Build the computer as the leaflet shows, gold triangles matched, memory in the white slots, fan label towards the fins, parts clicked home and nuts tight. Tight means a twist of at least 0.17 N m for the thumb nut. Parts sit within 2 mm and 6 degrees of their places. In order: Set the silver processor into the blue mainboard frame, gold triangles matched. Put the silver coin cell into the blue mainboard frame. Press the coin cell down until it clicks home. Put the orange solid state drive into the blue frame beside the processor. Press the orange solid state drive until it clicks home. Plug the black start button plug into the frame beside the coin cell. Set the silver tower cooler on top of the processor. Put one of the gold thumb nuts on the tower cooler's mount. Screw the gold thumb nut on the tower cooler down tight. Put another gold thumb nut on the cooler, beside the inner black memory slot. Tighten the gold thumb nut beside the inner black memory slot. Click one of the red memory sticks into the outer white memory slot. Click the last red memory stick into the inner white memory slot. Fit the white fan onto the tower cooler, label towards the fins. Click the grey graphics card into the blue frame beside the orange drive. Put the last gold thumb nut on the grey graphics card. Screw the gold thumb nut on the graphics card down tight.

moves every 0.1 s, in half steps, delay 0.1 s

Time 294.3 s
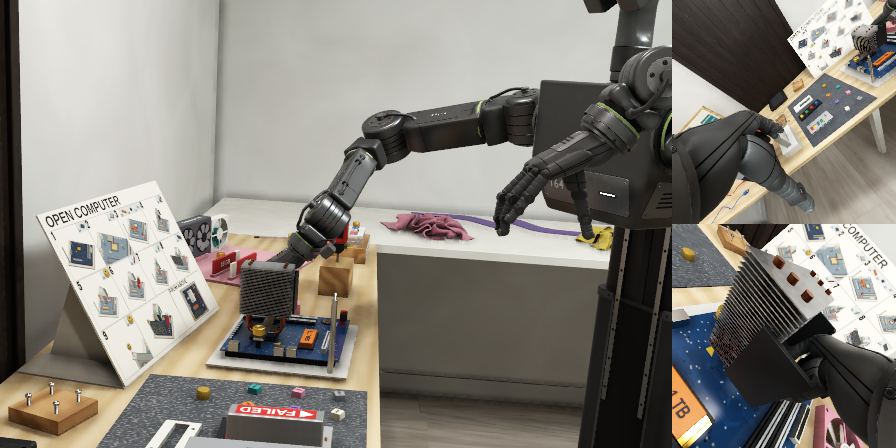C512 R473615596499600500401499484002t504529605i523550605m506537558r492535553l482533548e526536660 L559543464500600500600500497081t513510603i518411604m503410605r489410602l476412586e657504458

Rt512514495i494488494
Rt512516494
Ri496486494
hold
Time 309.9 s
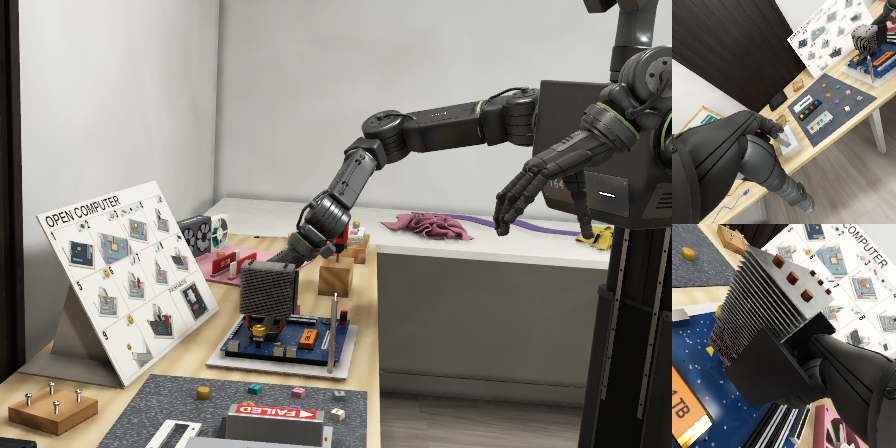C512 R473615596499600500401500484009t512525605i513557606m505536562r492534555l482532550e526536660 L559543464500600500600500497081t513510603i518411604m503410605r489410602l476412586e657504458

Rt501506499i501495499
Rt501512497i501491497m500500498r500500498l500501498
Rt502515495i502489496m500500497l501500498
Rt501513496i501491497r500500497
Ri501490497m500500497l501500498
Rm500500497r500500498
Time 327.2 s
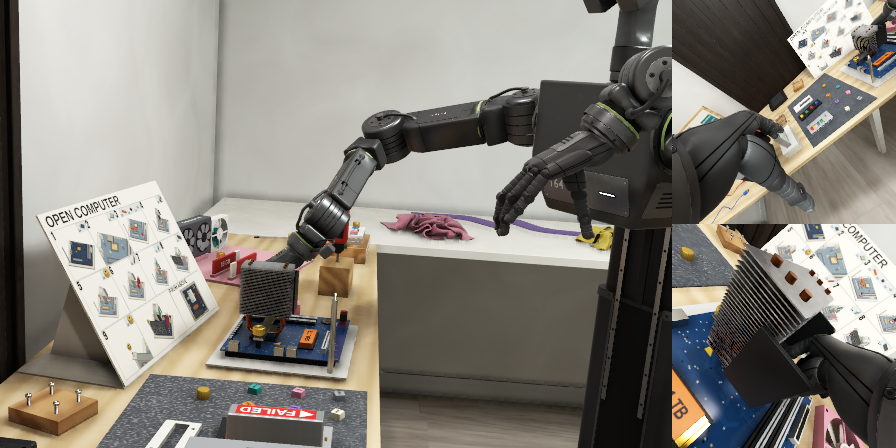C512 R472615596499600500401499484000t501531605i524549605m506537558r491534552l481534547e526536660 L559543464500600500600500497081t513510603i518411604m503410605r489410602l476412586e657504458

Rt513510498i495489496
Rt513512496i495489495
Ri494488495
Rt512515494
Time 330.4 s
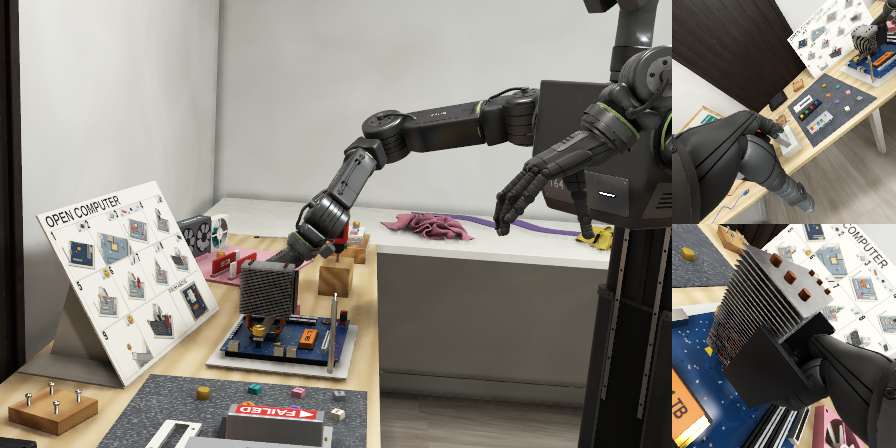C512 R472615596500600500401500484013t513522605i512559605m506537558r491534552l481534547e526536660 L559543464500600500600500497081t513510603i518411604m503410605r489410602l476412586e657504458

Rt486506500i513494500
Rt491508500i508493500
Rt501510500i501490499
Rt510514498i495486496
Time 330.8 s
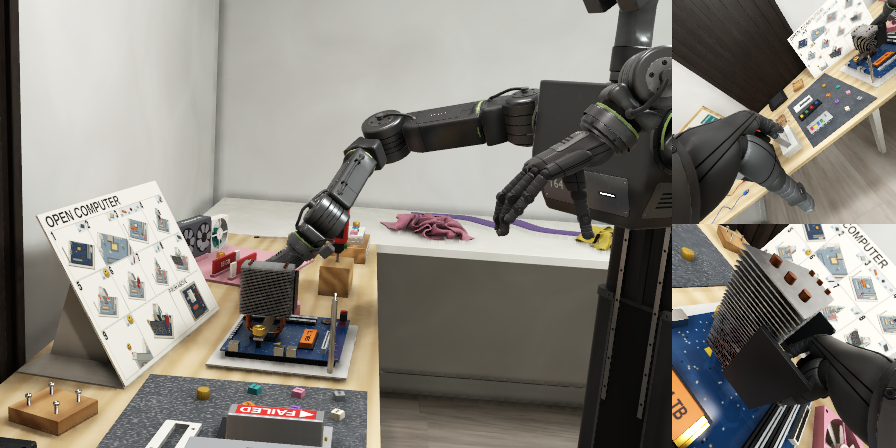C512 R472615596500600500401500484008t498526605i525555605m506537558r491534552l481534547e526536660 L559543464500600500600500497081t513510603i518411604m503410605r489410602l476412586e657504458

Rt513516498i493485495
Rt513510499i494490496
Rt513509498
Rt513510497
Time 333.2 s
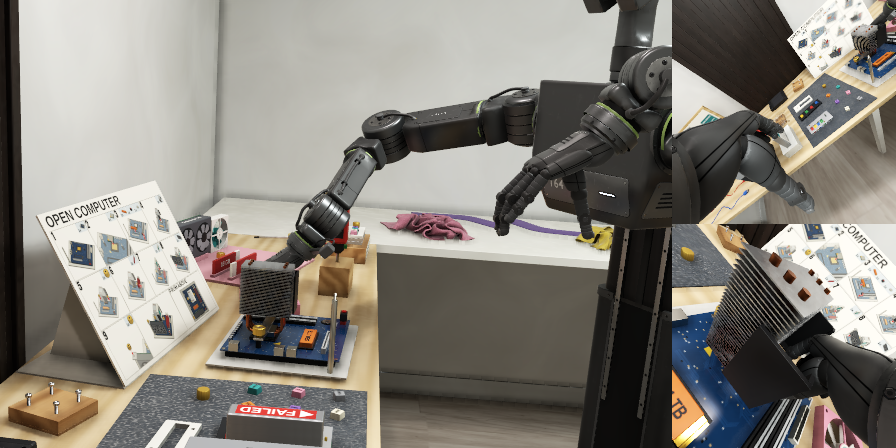C512 R472615596499600500401500484001t502530605i523550605m506537558r491534552l481534547e526536660 L559543464500600500600500497081t513510603i518411604m503410605r489410602l476412586e657504458

Rt513512496i494489495
Rt514513495
Ri496487495
Rt514514495
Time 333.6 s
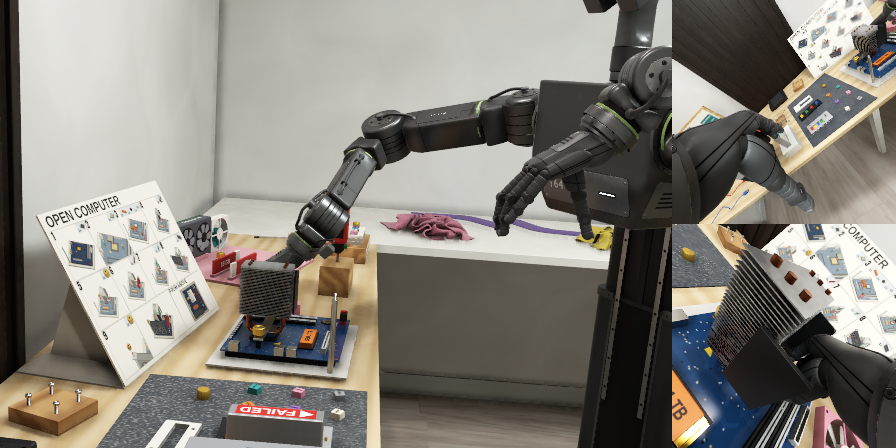C512 R472615596499600500401500484003t503529604i518552605m506537558r491534552l481534547e526536660 L559543464500600500600500497081t513510603i518411604m503410605r489410602l476412586e657505458

hold
Rt509497501i497503500
Rt508494501i497506500
Rt507492501i498507500
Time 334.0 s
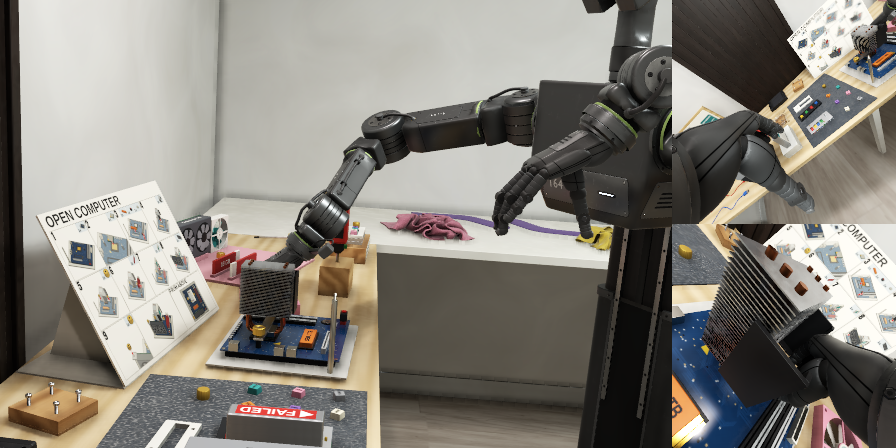C512 R472616597499600500401500484004t506529604i514553605m506537558r491534552l481534547e526536660 L559543464500600500600500497081t513510603i518411604m503410605r489410602l476412586e657505458

Rt502495500i501505500
Rt494499500i507501500
Rt488504500i512497500
Rt486507500i512494500
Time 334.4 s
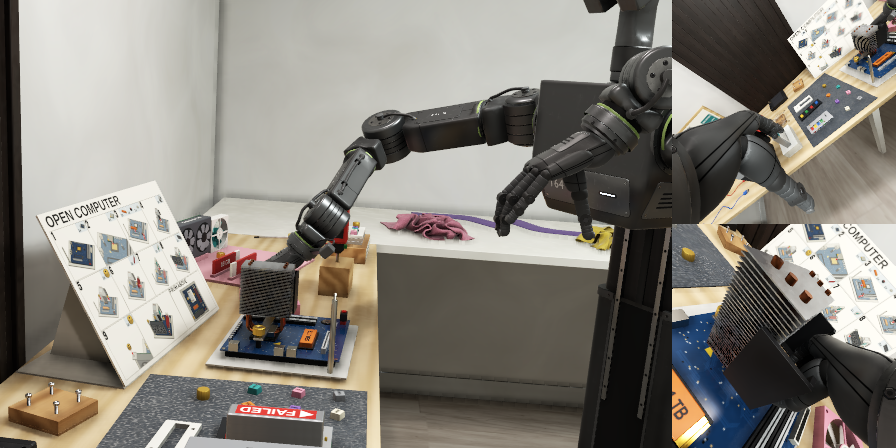C512 R472615596500600500401500484015t510521605i515559605m506537558r491534552l481534547e526536660 L559543464500600500600500497081t513510603i518411604m503410605r489410602l476412586e657504458

Rt493508500i507493500
Rt502511499i499490498
Rt511515498i494486496
Rt513515498i493485495
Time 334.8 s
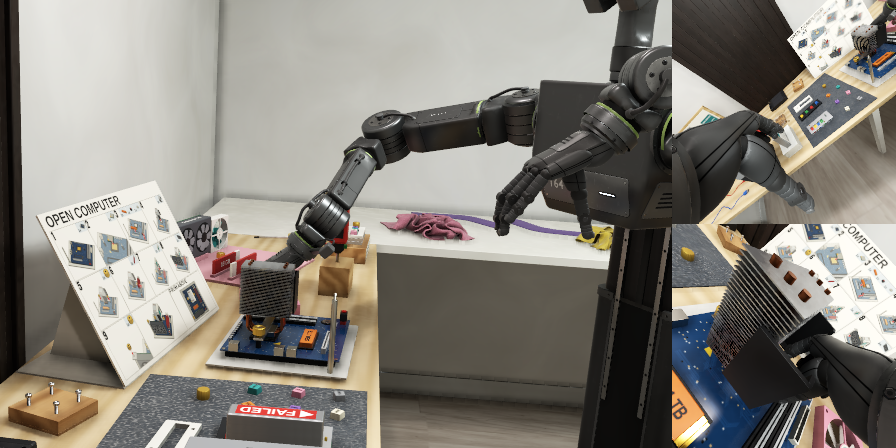C512 R472615596500600500401500484003t499529605i525552605m506537558r491534552l481534547e526536660 L559543464500600500600500497081t513510603i518411604m503410605r489410602l476412586e657504458

Rt513509499i494490497
Rt513509498i495490496
Rt513511497i495489495
Rt513512496i495489495
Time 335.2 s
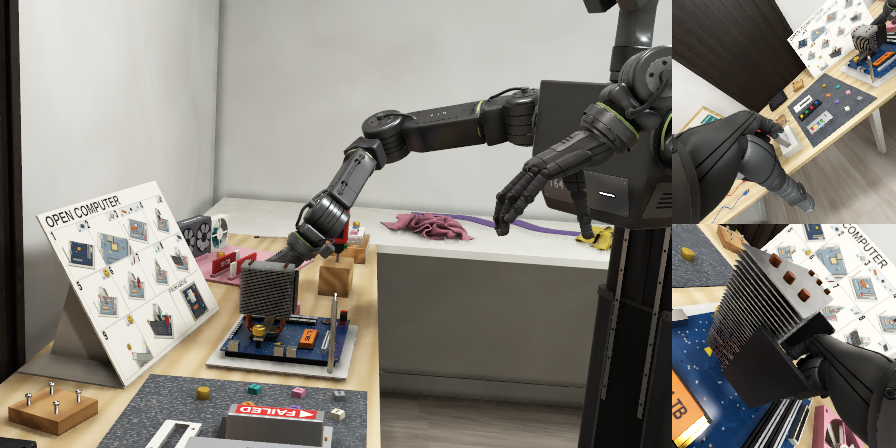C512 R472615596499600500401500484001t502530605i522551605m506537558r491534552l481534547e526536660 L559543464500600500600500497081t513510603i518411604m503410605r489410602l476412586e657504458

Rt514513496
Rt514513495i495488495
Rt514514495
Rt513514495
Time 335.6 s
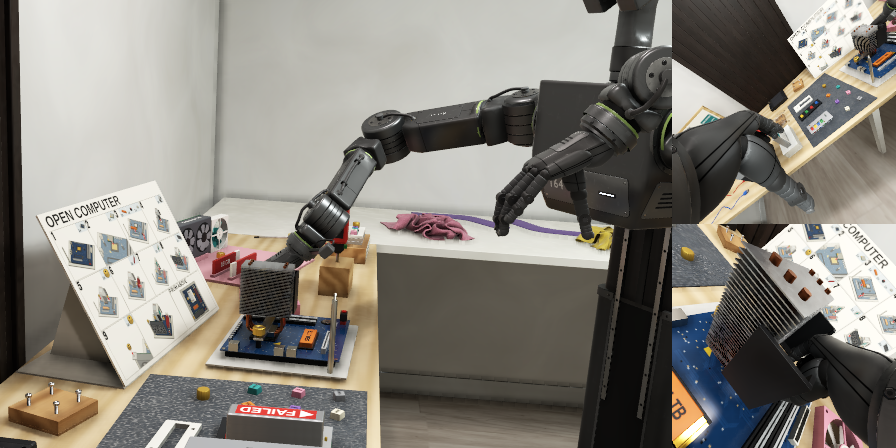C512 R472615596499600500401500484003t504529604i517552605m506537558r491534552l481534547e526536660 L559543464500600500600500497081t513510603i518411604m503410605r489410602l476412586e657505458

hold
Rt508509497i500491497
Rt507499500i499501499
Rt506492501i498507500
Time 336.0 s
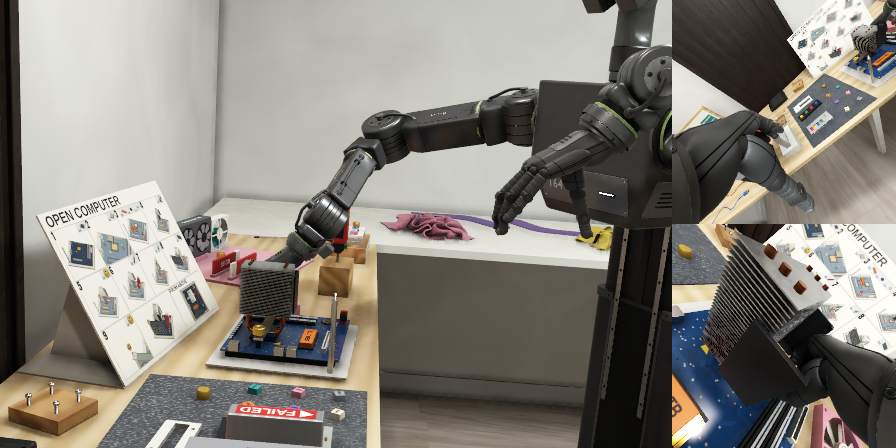C512 R472616597499600500401500484003t507529604i514552605m506537558r491534552l481534547e526536660 L559543464500600500600500497081t513510603i518411604m503410605r489410602l476412586e657505458

Ri498507500
hold
Ri500502500
Rt500499500
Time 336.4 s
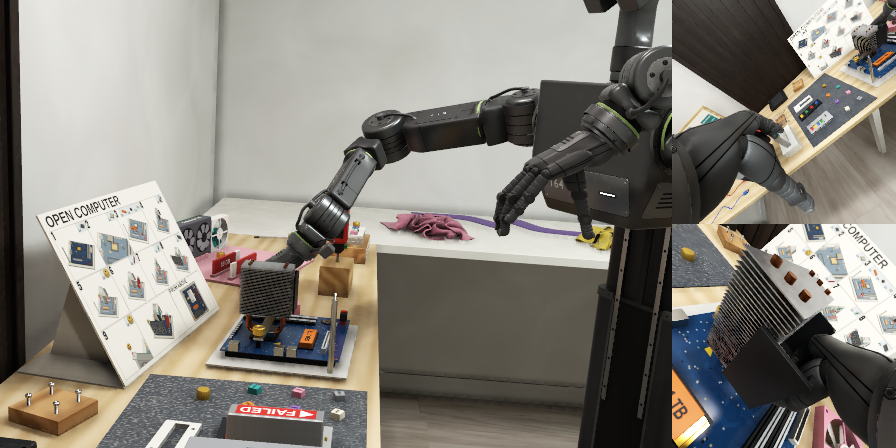C512 R472615596499600500401500484014t512522605i512559605m506537558r491534552l481534547e526536660 L559543464500600500600500497081t513510603i518411604m503410605r489410602l476412586e657504458

Rt499500500
Rt500499500m500500502r500500501
Rt500498500i500499501m499499504r500499503l501499502
Rm499500502l501499503
Rt500505500i500497501m500500502
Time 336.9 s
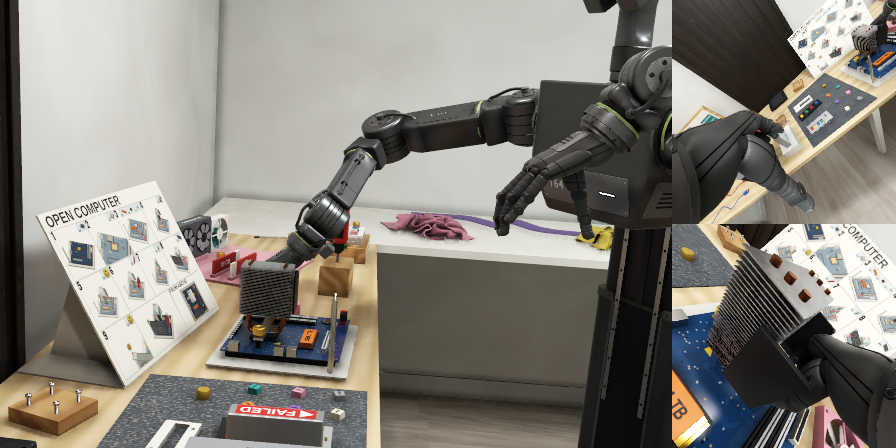C512 R472615596500600500401500484015t512520605i512560605m505537561r491534554l482533548e526536660 L559543464500600500600500497081t513510603i518411604m503410605r489410602l476412586e657504458

Ri500494500m500500501
Ri500493500
Rt501500500i501493500
Rt501503499i501496499
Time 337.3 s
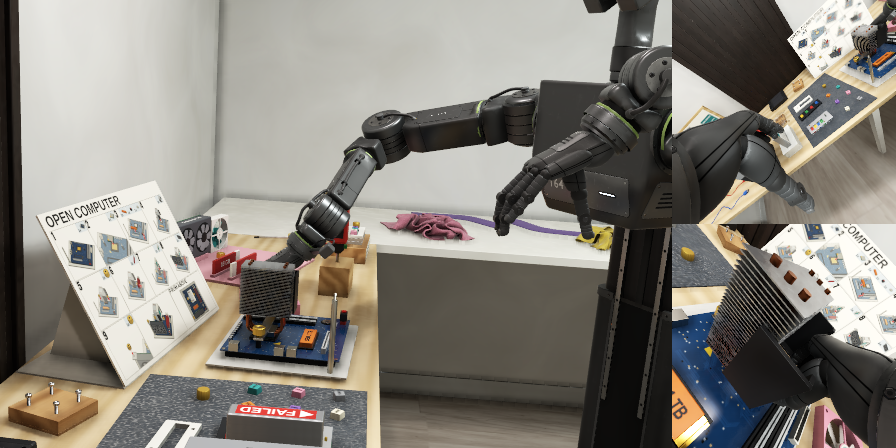C512 R472615596500600500401500484010t512523605i512555606m505537562r491533555l482533550e526536660 L559543464500600500600500497081t513510603i518411604m503410605r489410602l476412586e657504458

Rt501509497i501491497m500500499r500501499l500500499
Rt501516495i502486495m500500497r500500497l500500498
Rt501517495i502485495
Rm500500497r500500498l501500498
Rm500500497r500500498l501500498
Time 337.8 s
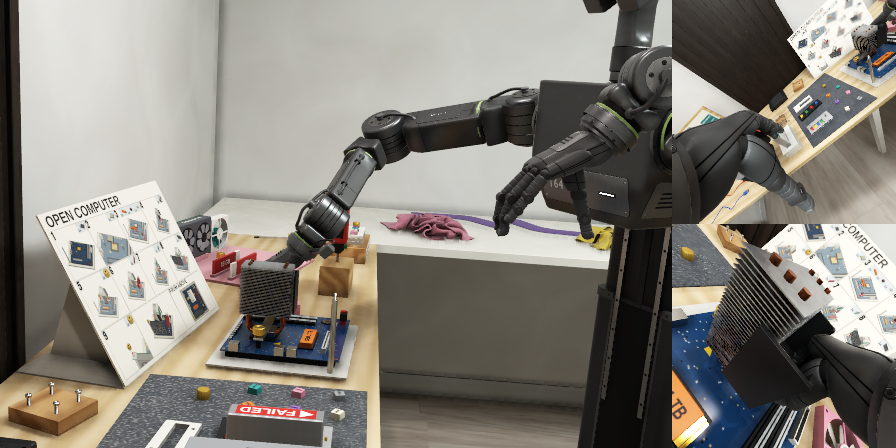C512 R472615596500600500401500484008t512525604i513554606m505537559r492534553l482533548e526536660 L559543464500600500600500497081t513510603i518411604m503410605r489410602l476412586e657505458

Rr500500498
Rm500500497r500500498l500500498
hold
Rm500500498r500500498l500500498
Rm500500498r500500498
hold
Rm500501498r500501498l500501498
hold
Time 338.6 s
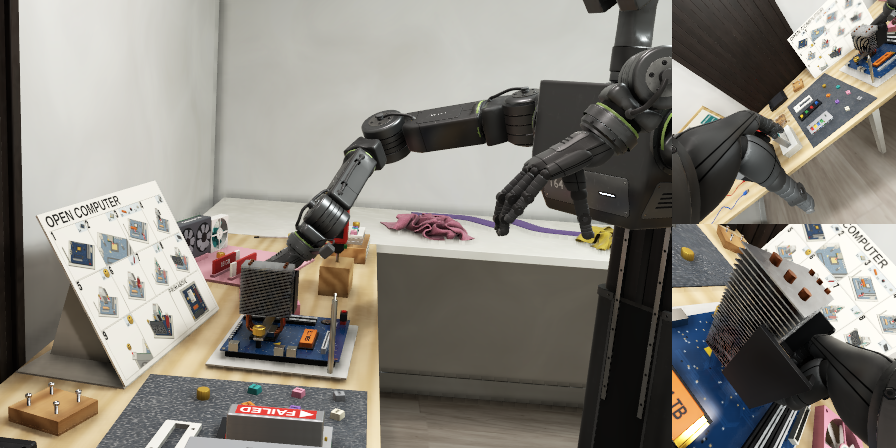C512 R472615596500600500401500484008t512525604i513554606m505537553r492534548l482534544e526536660 L559543464500600500600500497081t513510603i518411604m503410605r489410602l476412586e657504458

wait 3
Rr500501499l500501500
hold
hold
Rt501509497i502491497m500500501r500499501l500499501
Rt500497500i500503500m500500502r500499502
Rt499495500i501505500r500499503l500499502
Rt495497500i505503500m500500502
Rt490501500i510499500m500500502r500500502l501500502
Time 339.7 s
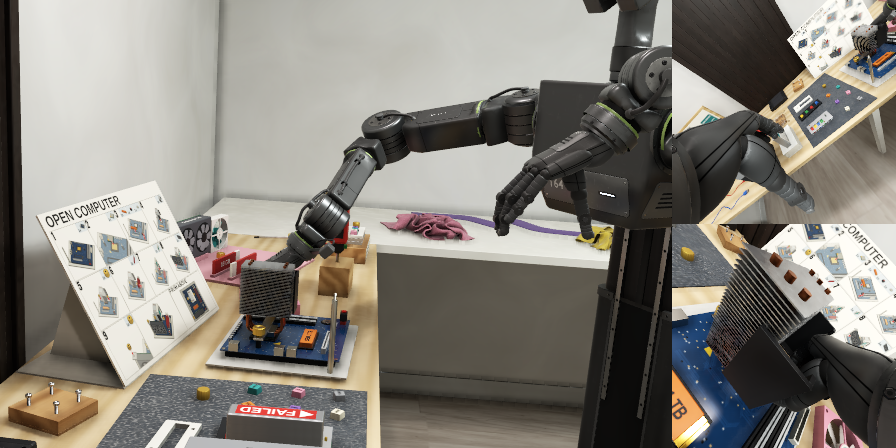C512 R472615596500600500401500484012t512522604i513556605m505538555r492534549l481534544e526536660 L559543464500600500600500497081t513510603i518411604m503410605r489410602l476412586e657504458

Rt487505500i512495500
Rt491507500i509493500m500500502r500500501
Rt499509500i502491499r500500501l500500501
Rt508513499i495487497
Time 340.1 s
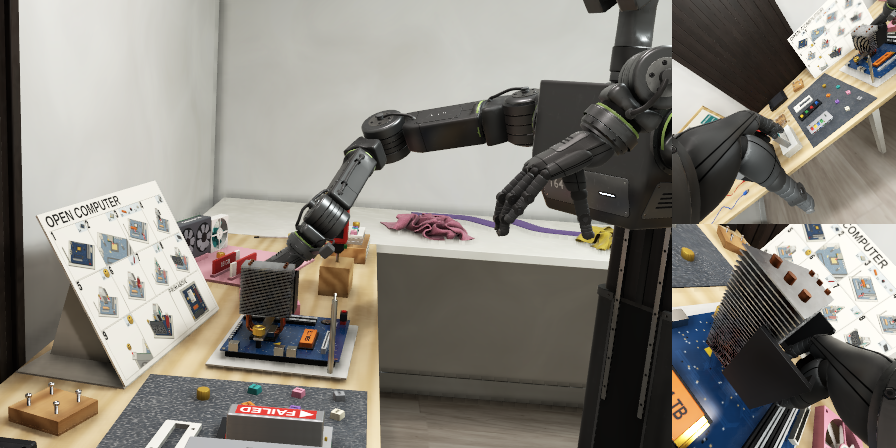C512 R472615596500600500401500484008t499525605i525553606m505538557r492534551l482534546e526536660 L559543464500600500600500497081t513510603i518411604m503410605r489410602l476412586e657504458

Rt512515498i492485495r500500501
Rt513509499i493488496m500500501
hold
Rt512510497i494488495
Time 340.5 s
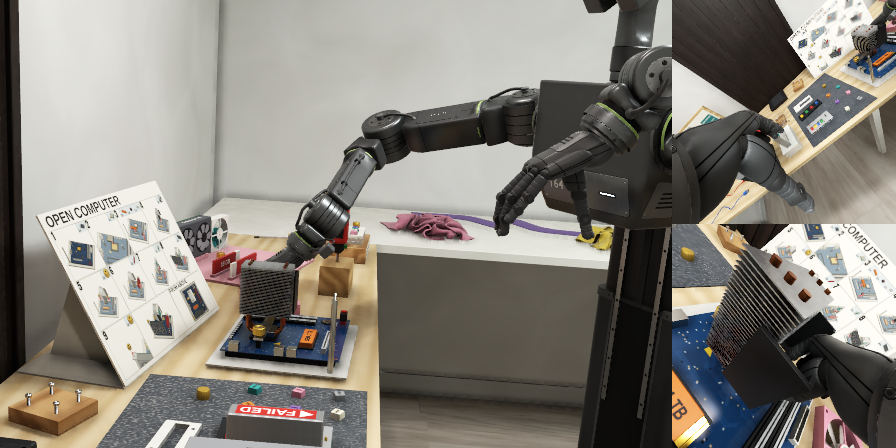C512 R472615596499600500401500484001t502529605i523549606m505538558r492534552l482534547e526536660 L559543464500600500600500497081t513510603i518411604m503410605r489410602l476412586e657504458

Rt513511496r500500501
Rt513512496
Rt514513495i496487494l500500501
Rt514514495i496486494
Ri496486494
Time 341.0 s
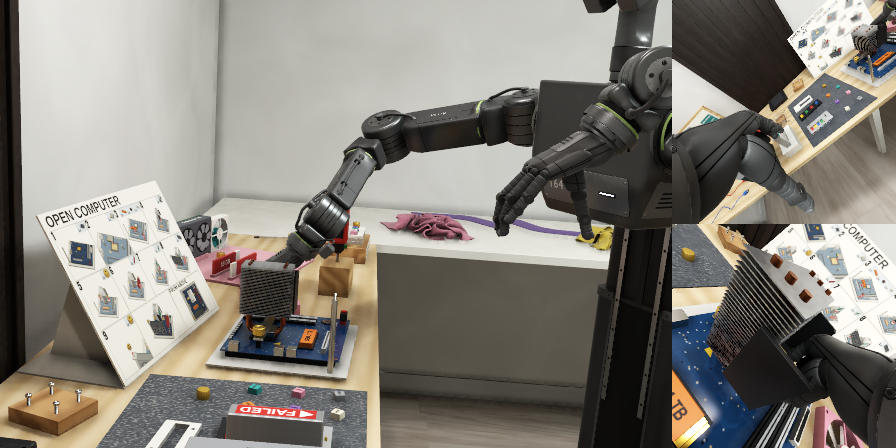C512 R472615596499600500401499484003t503528604i520551606m505538558r492534553l482534547e526536660 L559543464500600500600500497081t513510603i518411604m503410605r489410602l476412586e657505458

hold
Rt508496501i496502500
Rt508493501i497505500
Rt507493501i498506500
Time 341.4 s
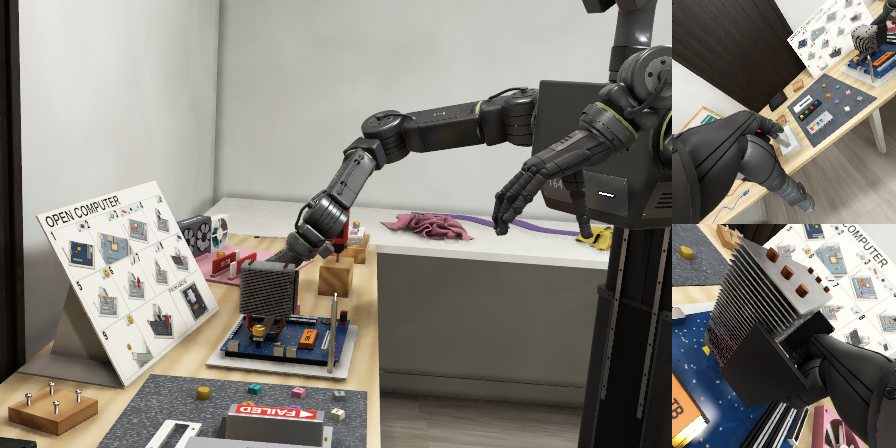C512 R472616596499600500401499484005t506527604i514553606m505538558r492534553l482534548e526536660 L559543464500600500600500497081t513510603i518411604m503410605r489410602l476412586e657505458

Rt500496500i502504500
Rt492500500i508500500
Rt487504500i512496500
Rt488507500i512493500
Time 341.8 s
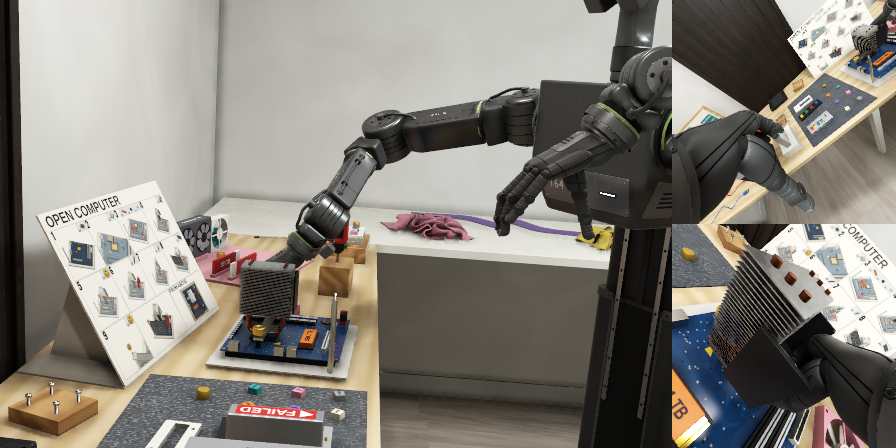C512 R472615596500600500401500484014t509521604i515558606m505538558r492534553l482534548e526536660 L559543464500600500600500497081t513510603i518411604m503410605r489410602l476412586e657504458

Rt494508500i505492499
Rt504512499i498489497
Rt511515498i492485495
Rt514510499
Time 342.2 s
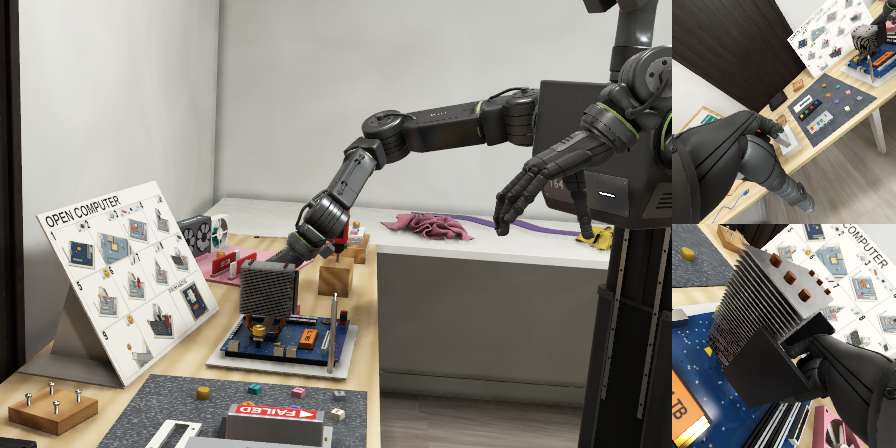C512 R472615596500600500401500484002t500529605i525550605m505538558r492534553l482534548e526536660 L559543464500600500600500497081t513510603i518411604m503410605r489410602l476412586e657504458

Rt513508499i494489496
Rt513508498
Rt513510497i495488495
Rt513511496
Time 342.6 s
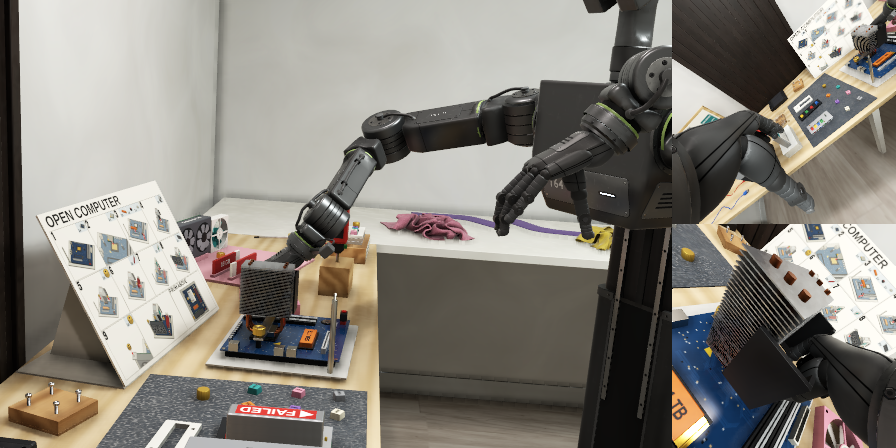C512 R472615596499600500401500484002t502529605i522550606m505538558r492534553l482534548e526536660 L559543464500600500600500497081t513510603i518411604m503410605r489410602l476412586e657505458

Rt514512495i495487494
Rt514513495
Rt514514495i496486494
hold
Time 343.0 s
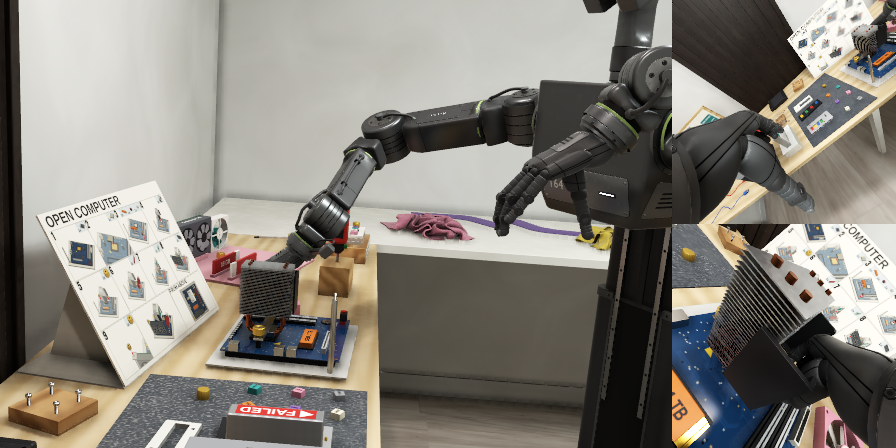C512 R472615596499600500401499484004t503528603i518552606m505538558r492534553l482534548e526536660 L559543464500600500600500497081t513510603i518411604m503410605r489410602l476412586e657505458

Rt508513496
Rt507507498i500491497
Rt506497500i500502500
Rt506492501i499507500
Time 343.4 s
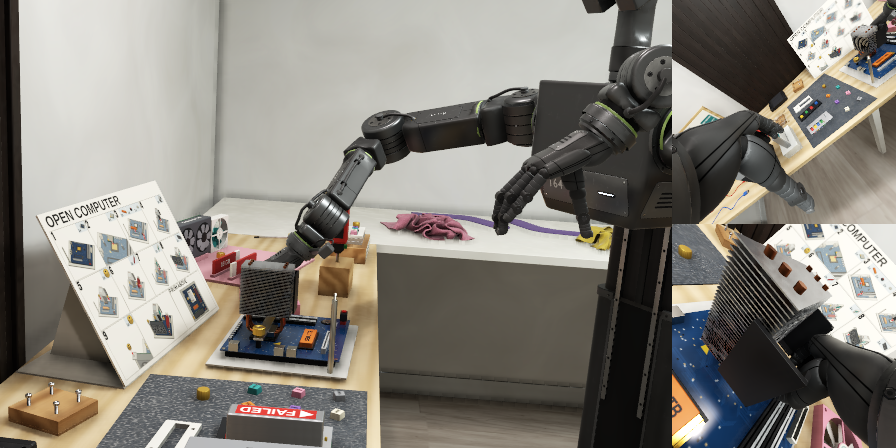C512 R472616597499600500401499484004t507528603i513552605m505538558r492534553l482534548e526536660 L559543464500600500600500497081t513510603i518411604m503410605r489410602l476412586e657505458

hold
R503498497
Rt500498500
hold
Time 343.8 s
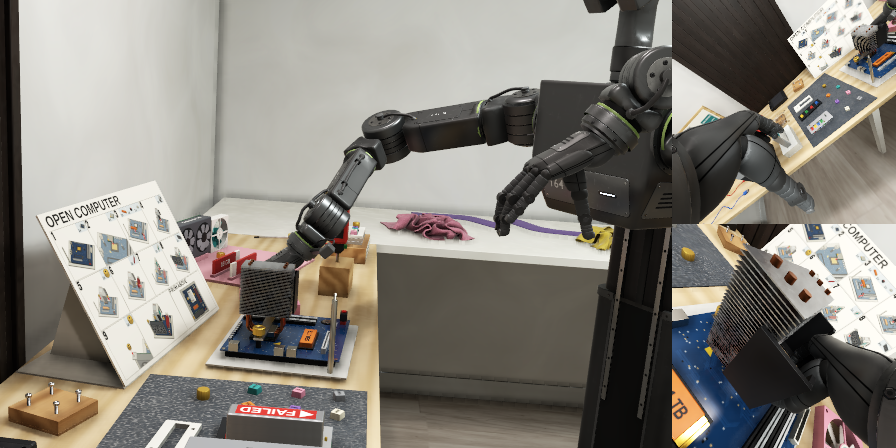C512 R472615596499600500401500484014t513521604i512558605m505538558r492534553l482534548e526536660 L559543464500600500600500497081t513510603i518411604m503410605r489410602l476412586e657504458

Rt500501500
Rt501500500m500500502r500500501l500500501
Rr500500502
Rt500498500l500500501
R501498503492500499500t500497500i501502500m500500501r500500502l501499502
R500498504477500497500m500500501
R501498507465500495500
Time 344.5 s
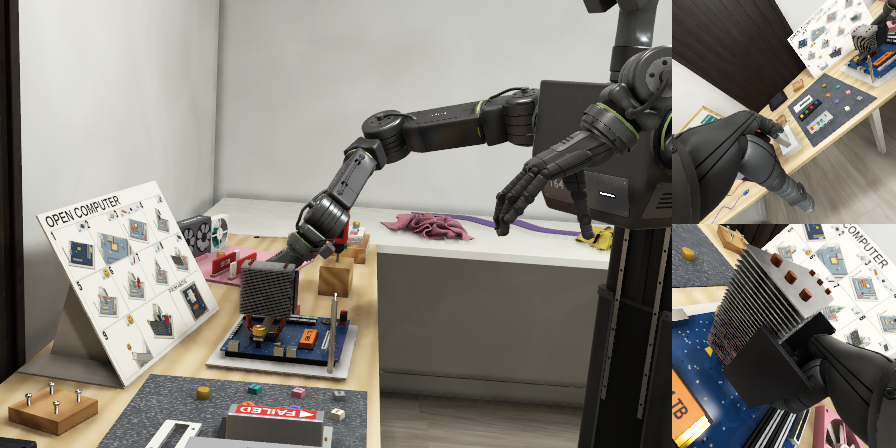C512 R472615596500600500401500484016t513519604i512559605m506538560r492534555l482534549e526536660 L559543464500600500600500497081t513510603i518411604m503410605r489410602l476412586e657504458

R501498507459500494500
R501500509457500493500m500499502
R501500507455500493500
R501500507455498493500
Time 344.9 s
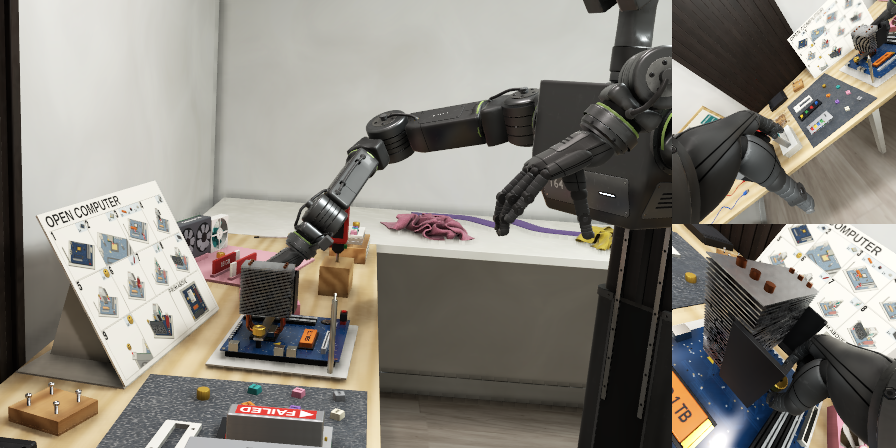C512 R472615596503598480401500484018t513518604i513561605m506537561r492534556l482533550e529536665 L559543464500600500600500497081t513510603i518411604m503410605r489410602l476412586e657505458

R501500507455500493500
R501500507455500495500
R501500507455500495500
R501502507463500496500
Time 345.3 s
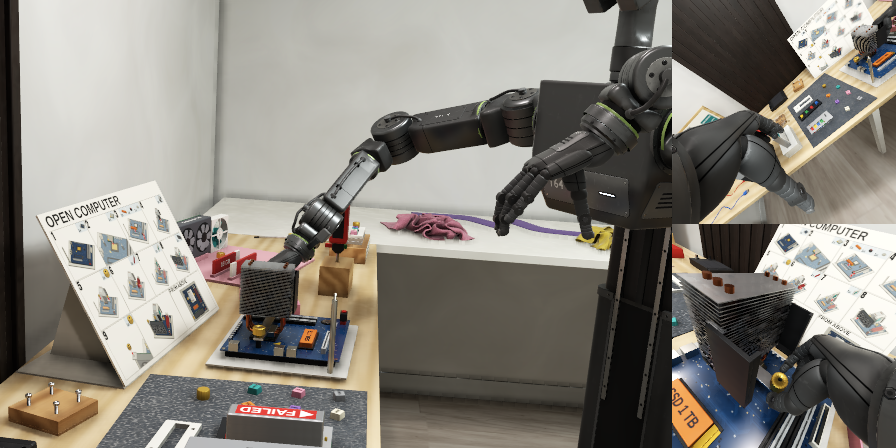C512 R472615596507590458401500484018t513518604i513561605m506537563r492534556l482533550e532537669 L559543464500600500600500497081t513510603i518411604m503410605r489410602l476412586e657504458

R502500505
hold
hold
hold
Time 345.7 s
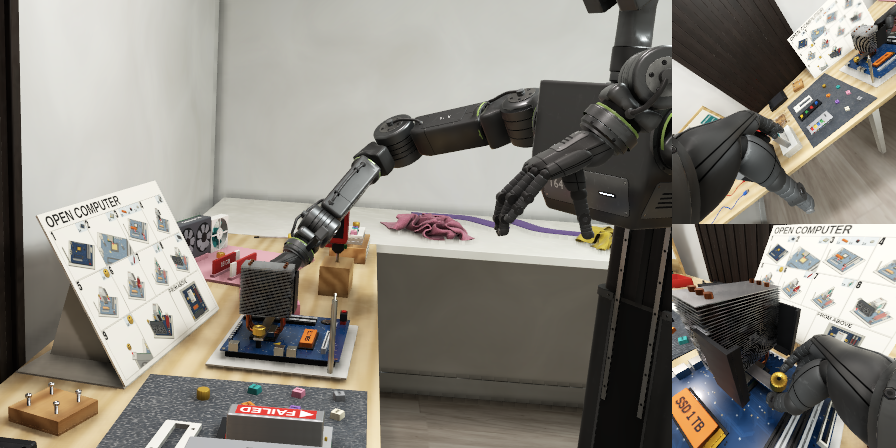C512 R472615596508582444401499484018t513518604i513561605m506537563r492534556l482533550e534539671 L559543464500600500600500497081t513510603i518411604m503410605r489410602l476412586e657504458

hold
Rt500504500i500496500
hold
Ri500496500
Rt500503500i500496500
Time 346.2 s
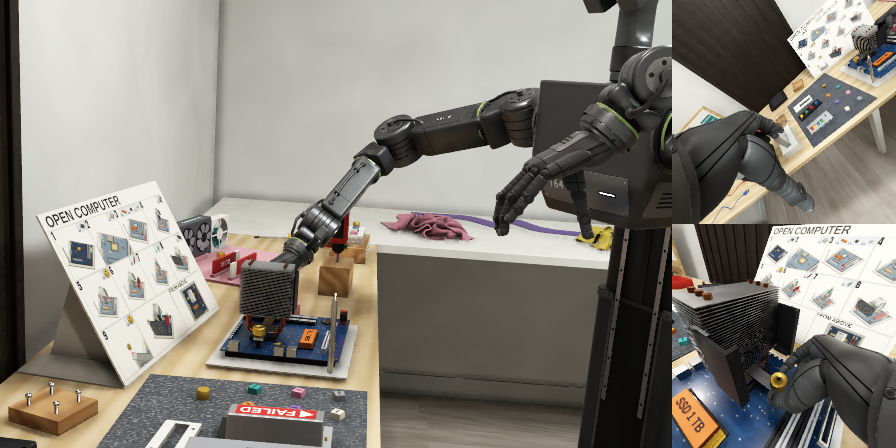C512 R472615596508582444401499484013t513521604i513558605m506537563r492534556l482533550e534539671 L559543464500600500600500497081t513510603i518411604m503410605r489410602l476412586e657504458

Rt500503500i500496500
Rt500503500i500495500
Rt500503500i499500500
Rt500499500i500498499
Rt501517495i503481493m500500498r500500499l500500499
Rt504532485i507466483m500500497r500500497l500500498
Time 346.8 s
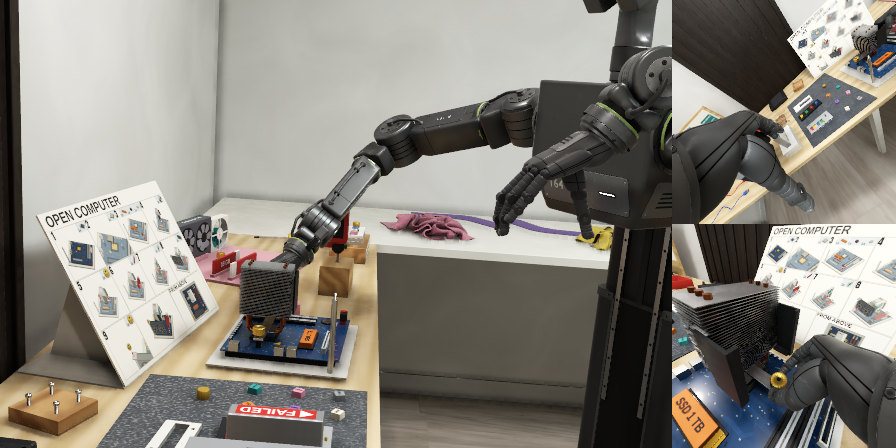C512 R472615596508582444401499484010t513524604i513556605m506537563r492534556l482533550e534539671 L559543464500600500600500497081t513510603i518411604m503410605r489410602l476412586e657504458

Rt506540476i509459473
Rm500500497l501500498
Rm500500497r500500498l501500498
Rr500500498
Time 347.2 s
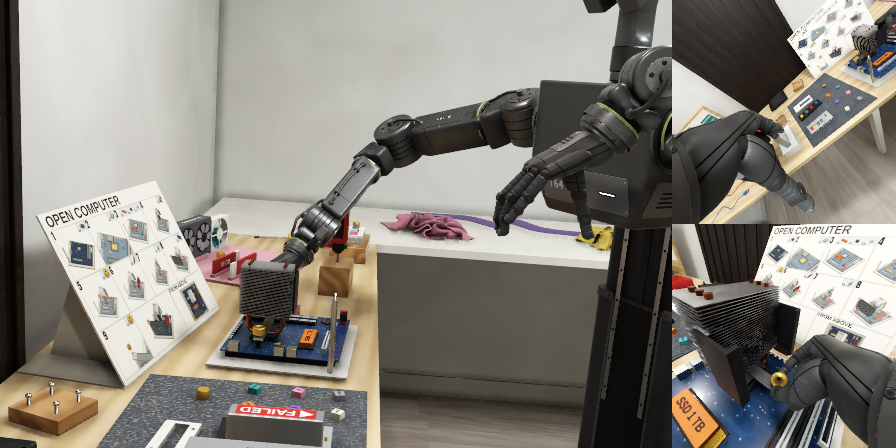C512 R473615596508582444401499484006t512527603i513554605m506537559r492534553l483533548e534539671 L559543464500600500600500497081t513510603i518411604m503410605r489410602l476412586e657504458

Rm500500497r500500498l500500498
hold
Rm500500497r499500498l500500498
hold
Rt507537477m500500498r500500498l500501498
R503500499500508500500
R504500500501520498500
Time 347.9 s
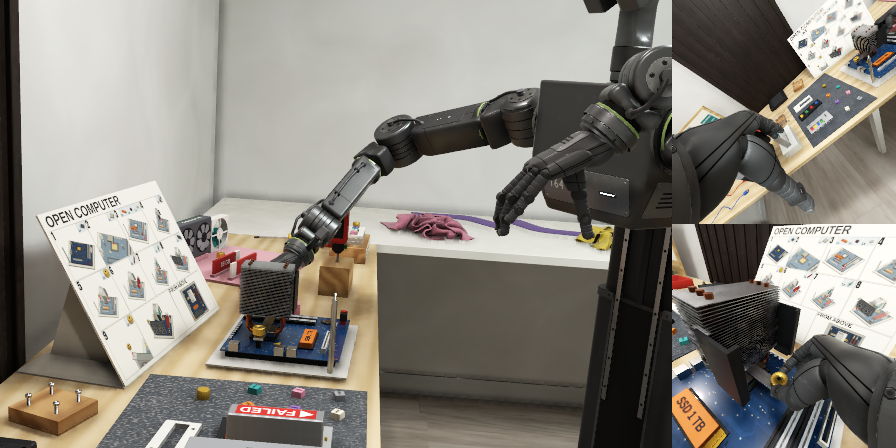C512 R473615596508582444401499484005t512527603i513554605m506537554r492533549l482533544e534539671 L559543464500600500600500497081t513510603i518411604m503410605r489410602l476412586e657504458

R504500502500530500500m500501499r500501499l500501499
R504500502500538500500
R504500502500542500500
R504498502500544500500t509536478i509458472r499501499
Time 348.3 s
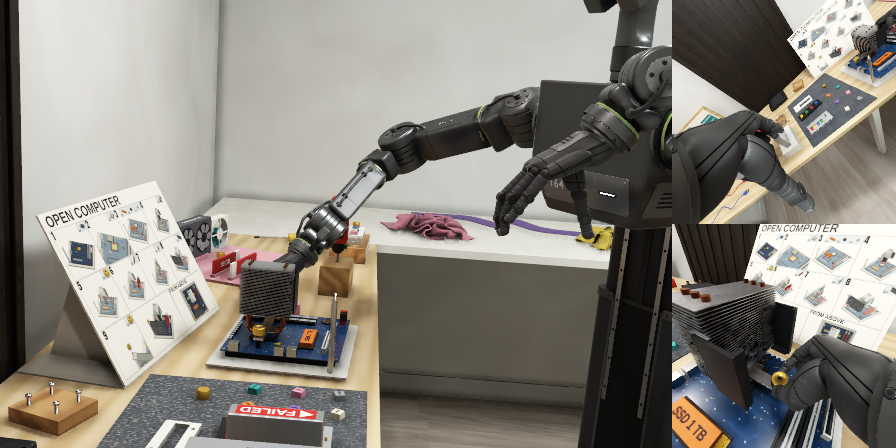C512 R473615596502582443400500496005t511528603i513555605m506538553r492534548l482534543e537543673 L559543464500600500600500497081t513510603i518411604m503410605r489410602l476412586e657504458

R502500501499544502500
R502500501499542502500
R503498499497534501500
hold
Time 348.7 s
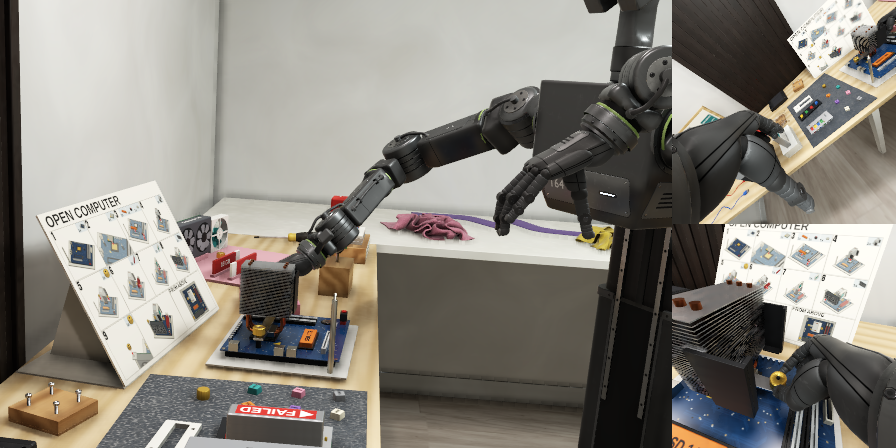C512 R473615597489582444402500519005t509529603i513554605m506538553r491535547l482535543e540548673 L559543464500600500600500497081t513510603i518411604m503410605r489410602l476412586e656504458

R501500498499512502500
Rt513536478r500501500
hold
hold
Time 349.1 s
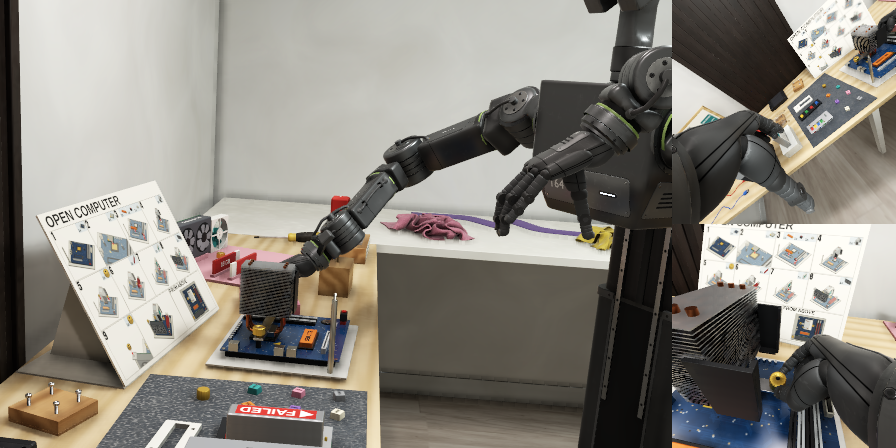C512 R473615597483582445404499529004t508529603i513554605m506538553r491535547l482535543e540550672 L559543464500600500600500497081t513510603i518411604m503410605r489410602l476412586e656504458

R498500499500498500500
R498500499500488500500
R496500498500478500500
R496500498500468500500t513536477i509459473
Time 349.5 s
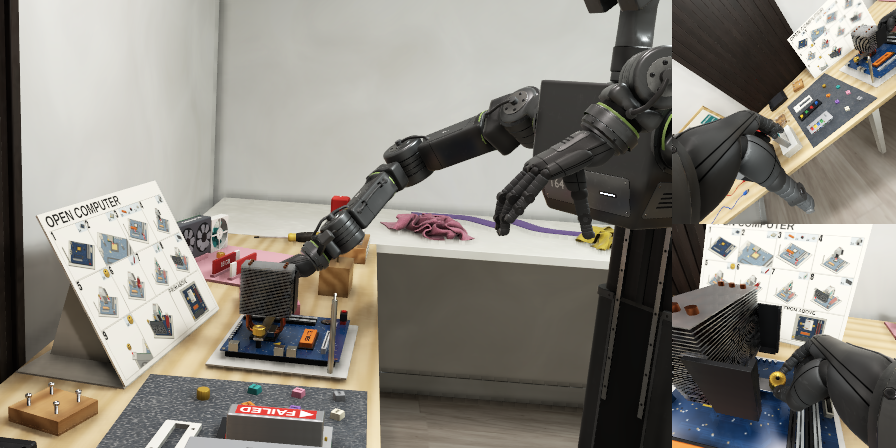C512 R473615597485582445403499526005t509529603i513554605m506538553r491536547l482535543e540550672 L559543464500600500600500497081t513510603i518411604m503410605r489410602l476412586e656504458

R496500498500466500500
R496498498500474500500
hold
Ri510460474
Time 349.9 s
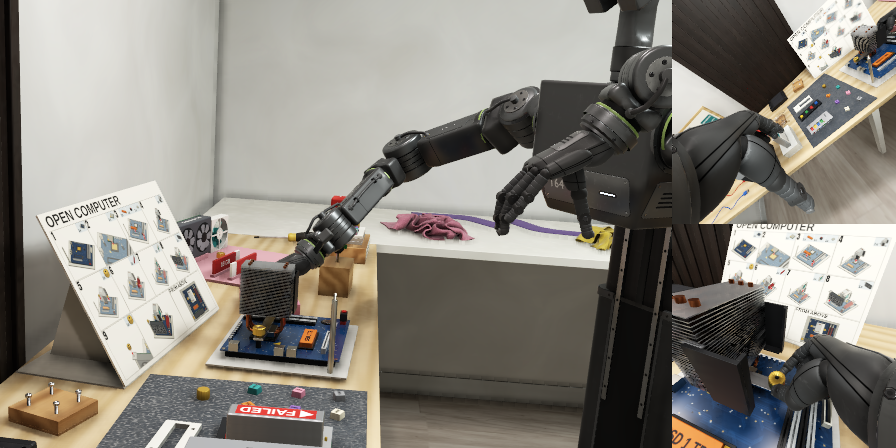C512 R473615597494582444401500510005t512528603i513554605m506538553r491536547l482535543e540547673 L559543464500600500600500497081t513510603i518411604m503410605r489410602l476412586e656504458

hold
hold
R502498501
hold
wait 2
